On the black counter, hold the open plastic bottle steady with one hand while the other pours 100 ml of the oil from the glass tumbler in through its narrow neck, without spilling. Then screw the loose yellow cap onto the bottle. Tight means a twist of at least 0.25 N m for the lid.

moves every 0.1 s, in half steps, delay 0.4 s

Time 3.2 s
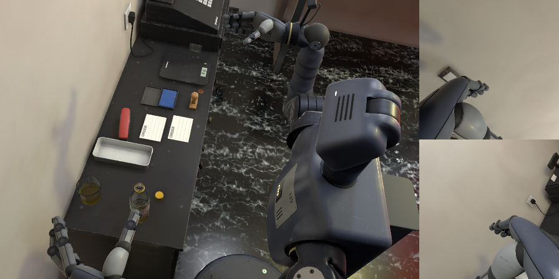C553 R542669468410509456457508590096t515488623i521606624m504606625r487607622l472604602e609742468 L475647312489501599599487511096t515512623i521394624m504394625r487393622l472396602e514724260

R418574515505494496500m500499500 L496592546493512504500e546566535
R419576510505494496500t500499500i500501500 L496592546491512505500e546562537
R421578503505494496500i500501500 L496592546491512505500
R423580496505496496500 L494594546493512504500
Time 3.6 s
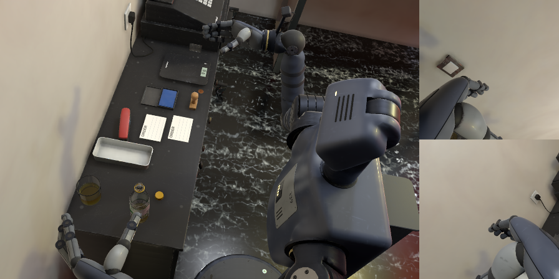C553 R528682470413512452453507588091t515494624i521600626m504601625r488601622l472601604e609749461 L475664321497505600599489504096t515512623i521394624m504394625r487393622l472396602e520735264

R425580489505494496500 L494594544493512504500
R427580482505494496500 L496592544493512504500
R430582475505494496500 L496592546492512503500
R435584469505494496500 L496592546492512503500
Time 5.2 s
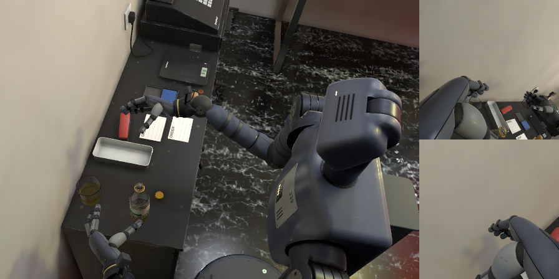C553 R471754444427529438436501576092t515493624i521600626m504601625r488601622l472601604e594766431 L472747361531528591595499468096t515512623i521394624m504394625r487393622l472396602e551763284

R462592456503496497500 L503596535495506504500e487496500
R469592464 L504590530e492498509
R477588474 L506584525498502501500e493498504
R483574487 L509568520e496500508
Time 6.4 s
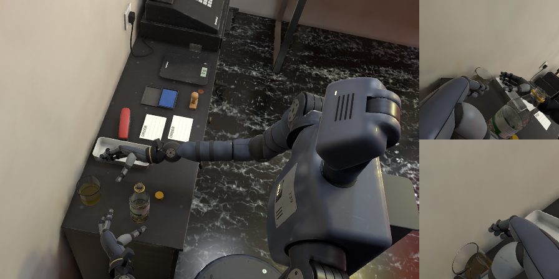C553 R454795427431534435431500573092t515493624i521600626m504601625r488601622l472600604e582763437 L474789377538534586592500460096t515512623i521394624m504394625r487393622l472396602e548762288

Li501500500r500508501l500501501
Li502500500m501500500r500538496l502520507
Lm502500500r502563471l505552498
Li502500500r502553450l507562471
Lr502526452l505541452
Lr501504473l502513464
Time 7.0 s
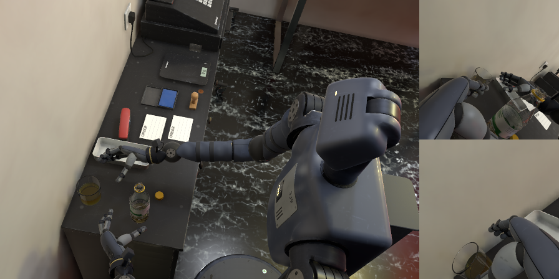C553 R454795427432534435431500573092t515493624i521600626m504601625r488601622l472600604e582763437 L474789377538534586592500460096t515512623i521394624m504394625r487395622l472396602e548762288

Ll500500483
hold
R494506494t500503501i500499500m500499500r500497500l500498501 L503504508t500492501i500511501m500508500r500500499l501499497
R484516484t500513502i500494501m500496500 L507512521t500488501i500513501m500512500
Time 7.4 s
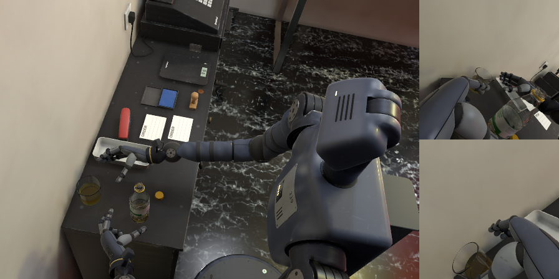C553 R454795427432534435431500573092t515493624i521600626m504601625r488601622l472600604e582763437 L474789376538534586592500460096t515512623i524395624m506394625r489460576l479462578e548762288

R472526474499498498500t500504501i500499500m500499500r500498500 L511522534t500492501i500506500m500512500
R466534469t500514501i500493501m500496500 L517528543t500495500i500503500m500505500
R462538468t500494498i500501499m500499500l500502499 L518526549498498501500t500496500i500502500
R462536468502500499500t500502500i500498500m500497500l501500500 L520522552t500487501i499507501m500504500r500500498l500500498
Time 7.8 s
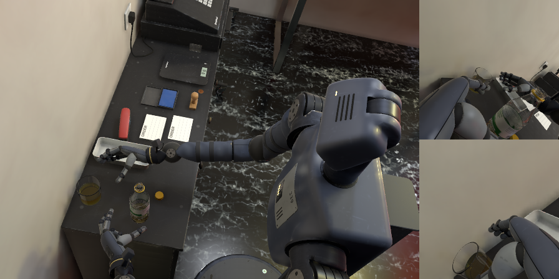C553 R454796426432534435431500573090t515495625i521599626m504600625r488599622l472600605e580762438 L475789377538534586592500460093t515508624i524402626m506398625r490460567l479461560e548763289

R462528462t500491498i500504499m500501500 L519514551t500495500i500502500m500503500r500500499l500500499
R464520462l500499501 L518508542t500502500i500499500m500501500
R469514470 L514506535r500500501l500500501
R478512478 L510504528
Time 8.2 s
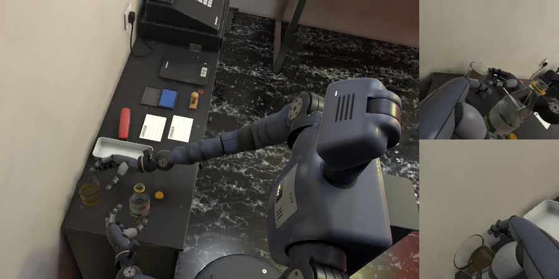C553 R446803420432534435431500572078t515502626i521595626m504597625r488598622l472600605e566756444 L478795387537535586592500461077t515499624i524408625m506406625r490460566l479461560e549764296

R487508485 L506502519
hold
hold
hold
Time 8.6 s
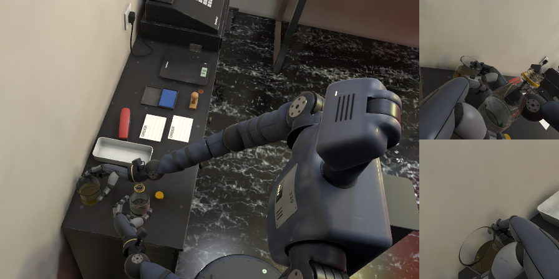C553 R439807413432534435431500572086t515496624i521598625m504597625r488598622l472598606e556754438 L482797396537535586592500461075t515498625i524408626m506408625r490460566l479461559e550764302

hold
Rt500505500i500496500m500496500r500496500l500496502 Lt500497500i500503500m500504500
Ri500495500m500495500r500495500 Lt500496500i500504500m500505500
Rt500505500i500495500m500495500r500495500l500496502 Lm500505500
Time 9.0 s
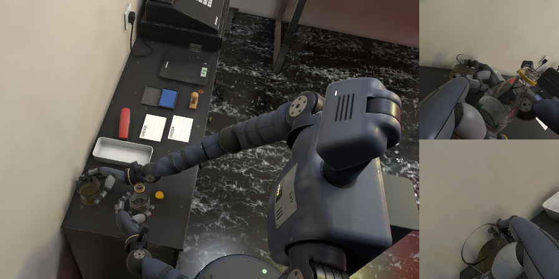C553 R438808411432535435431500572087t515496624i521598625m504597625r488598622l472598606e555754437 L482797397537535586592500461076t515499625i524408626m506408625r490460566l479461560e550764302

Rt500505500i500495500m500495500r500495500l500496502 Lt500496500i500504500m501505500
Rt500505500i500495500m500495500r500495500l500496501 Lt500496500i500504500m501505500
R500500500t500505500i500501500m500499500r500495500l500495501 Lt500496500i500504500m500505500
Rt500501500i500499500r500495500 Lt500496500i500504500m500505500
Rt500509500i500495500m500498500r500499500l500500499 Lt500501500i500504500m499500500
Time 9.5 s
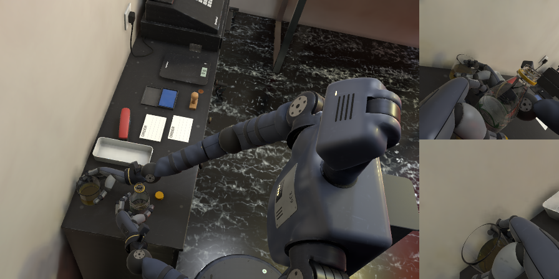C553 R438808411432535435431500572077t515501624i521593625m504593625r488594622l472594608e555754437 L482797397537535586592500461068t515495625i524411626m506413625r490460566l479461560e550764302

Rt500518500i500490500m500495500r500498500 Li500504500m500499500
Rt501524499i500489501m500494500r500497500 Li500505500
Rl499505499 Li500501500
Rt501523498i500488500m500493499r500496500 Lt500492500i500503499m500504499r500500499l500500499
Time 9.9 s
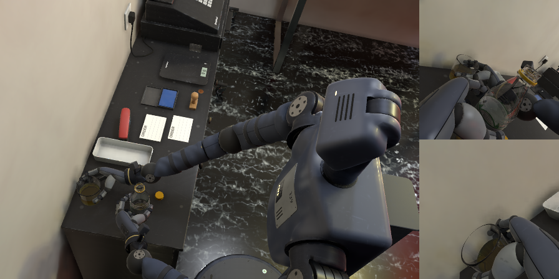C553 R438808411432535435431500572072t515504624i521591625m504591625r488589622l473585610e555754437 L482797397537535586592500461061t515492625i524416626m506417626r490460566l479461560e550764302

Lt501483499i499506499m500508498r500500497l500500497
Lt501477498i499510499m500511498l501500497
Li499510499r500500497
L500502500t501478497i499513498m500512498r500500497l501499498
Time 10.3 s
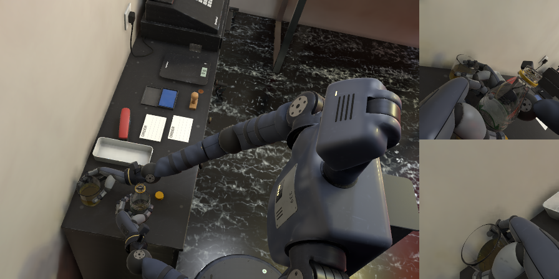C553 R438808411432535435431500572068t516506625i521589626m504589625r488589622l473585610e555754437 L482797397537535586592500461061t515494625i524420626m506416626r490460566l479461560e550764302

L500504500l501500498
L500504500r500500497l500500498
Li499512499m499511498l500500498
Lr500499497l500500498
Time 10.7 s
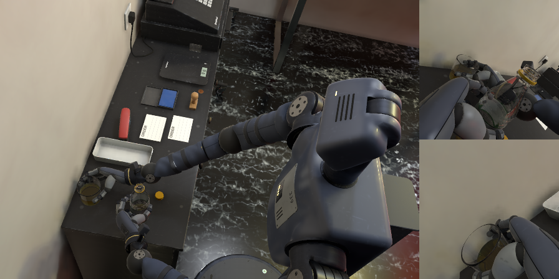C553 R438808411432535435431500572068t515505624i521588626m504589625r487589621l472588609e555754437 L482797397537535586592500461055t515489625i523420625m506419625r490460563l479461557e550764302

hold
R500496500t501526498i499487500r500496500 Lr500499498l500499498
R503484501t501527497m500492499
R503470503t501528497i499486499
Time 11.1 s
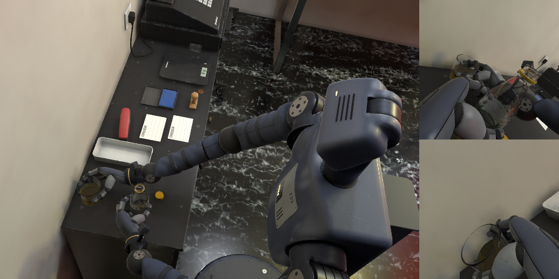C553 R438808411432535435431500572068t515506624i521588626m504589625r487589621l472588609e555754437 L482797397537535586592500461052t516488624i524422625m507420625r490460560l479460554e550764302

R503460503t502528497r501495500 Lt500479497r499499499l500499499
R504456501
R504454501 L502504499
R511446507501496502500 Lr500498499
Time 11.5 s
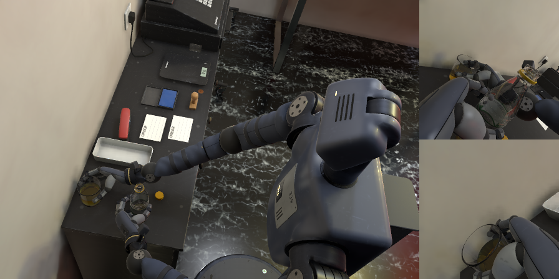C553 R438806411433535435431500572068t515506624i520588626m504589625r487589621l472588609e558755438 L482797397537535586592500461052t516489624i524422625m506421625r490459557l478459552e550764302

R514432516503492501500
R513424521505484503500e519504519
R513430519506476504500
R511444513508470504500
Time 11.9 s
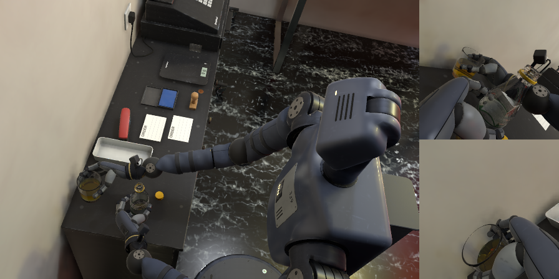C553 R439798411433534434430500571067t515506624i520588625m504589625r487589621l472588609e565762426 L482797397537535586592500461052t516488624i524422625m506421625r490458556l478458551e550764302

R510452509508468504500
R508460506508468504500
R508466506508468504500
R510468505510468505500
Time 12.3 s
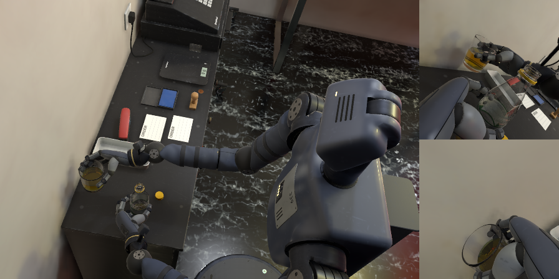C553 R443783415442536427421496561067t515506624i520588625m504589625r487589621l472588609e569762431 L482797397537535586592500461052t516488624i524422625m506421625r490457556l478458551e550764303

R514468504511468507500
R518470498511470509500
R521472495515472512500 Lt499480497
R526476489517474513500
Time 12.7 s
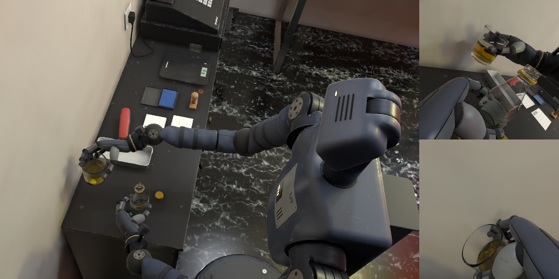C553 R445776415458539418410492543067t515506624i520588625m504589625r487589621l472588609e567758440 L482797397537535586592500461052t516488624i524422625m506421625r490457556l478458551e550764303

R530478488518476515500
R535482484518478517500
R538484481519480519500
R539486478520484521500
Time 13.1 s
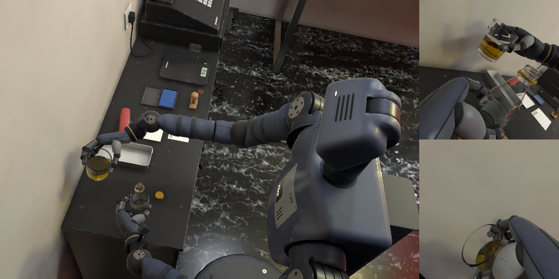C553 R449770415474545415404483521067t515506624i520588625m504589625r487589622l472588609e564755445 L482797397537535586592500461052t516488624i524422625m506421625r490457556l478458551e550764302

R540488476520486521500
R540492476518486521500
R537490479515488520500
R532492483514490516500
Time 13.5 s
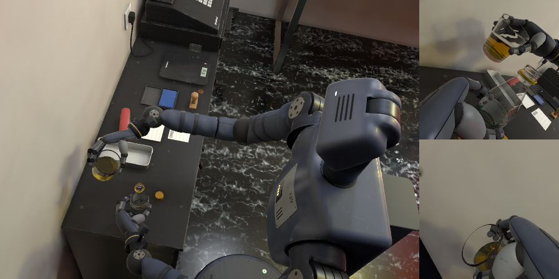C553 R457767411481554418405469502067t515506624i520588625m504589625r487589622l472588609e567755448 L482797397537535586592500461052t516488624i524422625m506421625r490457556l478458551e550764303

R527494485513490515500
R521494487510492511500
R516494490507494508500
R511496494504496505500
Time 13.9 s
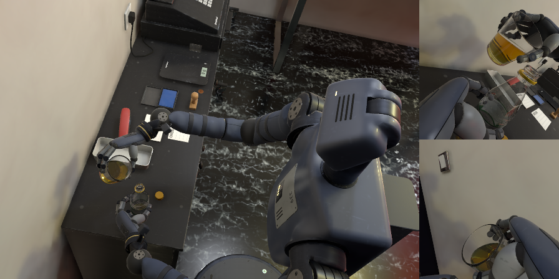C553 R465765407480562424411456488067t515506624i520588625m504589625r487588622l472588609e573756448 L482797397537535586592500461052t515488624i524422625m506421625r490457556l478458551e550764303

hold
hold
hold
hold
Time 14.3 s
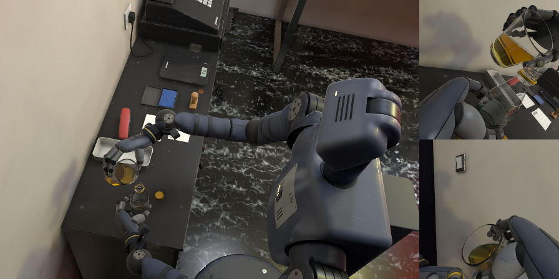C553 R469765404479566428416450479067t516506624i520588625m504589625r487588622l472588609e577757449 L482797397537535586592500461052t515488624i524422625m506421625r490457556l478458551e550764303

hold
hold
Rt500528497i501486500r500496500
hold
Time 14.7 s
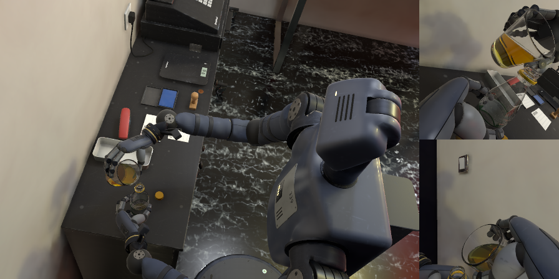C553 R470765404479566428417449478067t516506624i520588625m504589625r487588622l472588609e577757449 L482797397537535586592500461052t515488624i524422625m506421625r490457556l478458551e550764303

hold
hold
hold
hold
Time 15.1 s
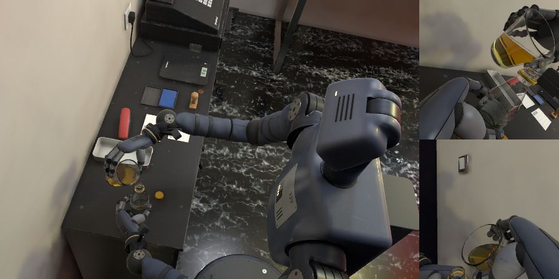C553 R470765404479566428417449478067t516506624i521588625m504589625r487588622l472588609e577757449 L482797397537535586592500461052t515488624i524422625m506421625r490457556l478458551e550764303

hold
hold
hold
R502498499504502505500 Lt498480497
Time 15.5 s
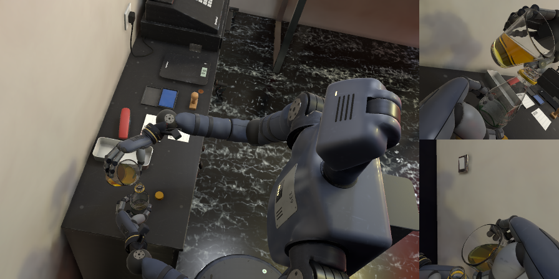C553 R470765404479566428417449478067t516506624i521588625m504589625r487588622l472588609e577757449 L482797397537535586592500461052t515488624i524422625m506421625r490457556l478458551e550764303

R504498499510502509500t499527497m501492500
R506496500510502511500
R506496500510502511500
R506498500510502511500
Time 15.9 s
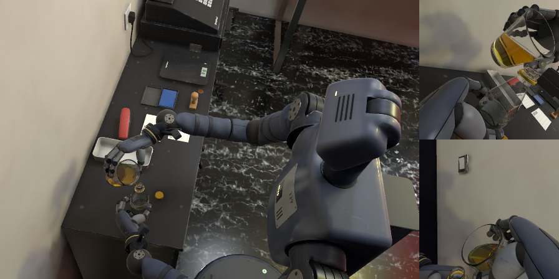C553 R470765404479566428417449478067t516506624i521588625m504589625r487588622l472588609e578757449 L482797397537535586592500461052t515488624i524422625m506421625r490457556l478458551e550764303

R506498498510502511500
R506498500510502509500
R504496499507502508500
R504496499504500507500
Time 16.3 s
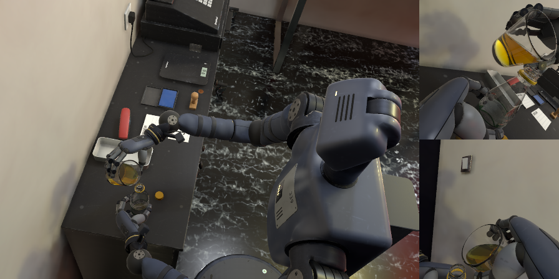C553 R471764404473569432420445476068t515506624i521588625m504589626r487589622l472588609e580757449 L482797397537534586592500461052t515488624i524422625m506421625r490457556l478458551e550764303

R502496499504500507500
R500496500504500507500
hold
R502498499503500503500
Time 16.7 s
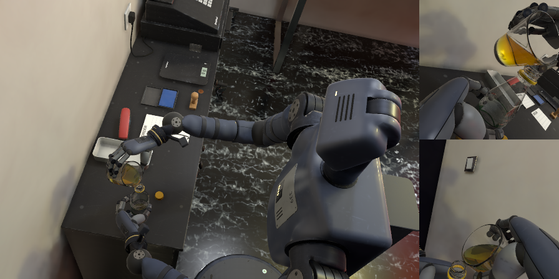C553 R472764404467571437424441473068t515506624i521588625m504589626r487589622l472588609e582758449 L482797397537534586592500461052t515488624i524422625m506421625r490457556l478458551e550764303

R502498499503500503500
R502496499503500503500
R500496500501500504500
R501498502501500504500
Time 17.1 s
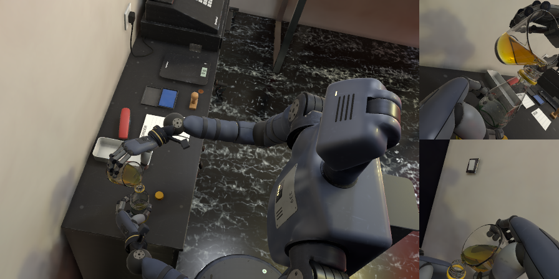C553 R472764404464571439426439472068t515506624i521588625m504589626r487588622l472588609e583758448 L482797397537534586592500461052t515489624i524422625m506421625r490457556l478458551e550764303

hold
R500498500503500501500
hold
Rt501528497
